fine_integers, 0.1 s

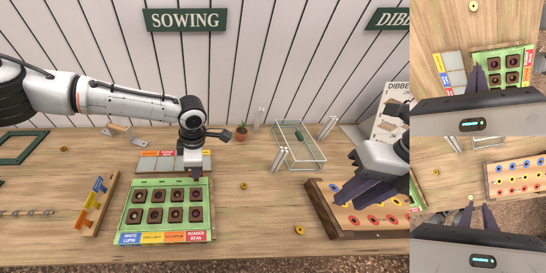R 299 -330 195, 0 0 -100, -28 -96 0, 27. L 437 30 81, 0 0 -100, -100 -3 0, 1. Base. Head 0 46. Camera 150 0 561, 70 0 -72, 0 -100 0
29905,-33008,19515,31088,-4371,-2,2722,43747,3009,8106,-22559,21849,-31,131,0,0,0,-12,8025

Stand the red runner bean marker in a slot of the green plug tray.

29919,-33009,19506,31085,-4373,20,2722,43745,3009,8006,-22565,21848,-42,1830,-2,-4,-4,-13,8021
